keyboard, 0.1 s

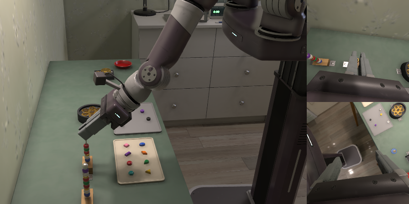R 141 292 1223, -3 90 -43, -99 4 14, 94. L -152 466 734, -74 67 -7, -9 0 100, 10. Base. Camera 582, 2 46 89, 100 -3 0

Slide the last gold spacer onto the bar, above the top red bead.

L> f4 x10
